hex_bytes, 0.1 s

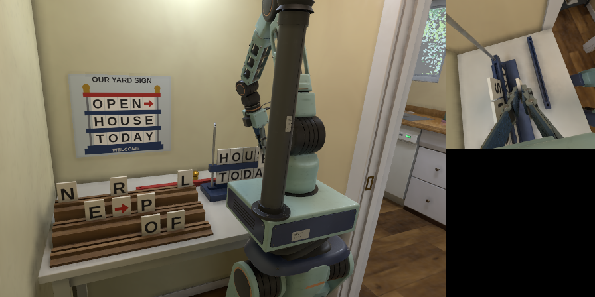R 194 354 1153, 35 93 14, 40 -1 -92, 7. Base. Camera 572, 2 30 95, 100 -6 0

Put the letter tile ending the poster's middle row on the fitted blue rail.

8F57A5862800800800FFA800800800
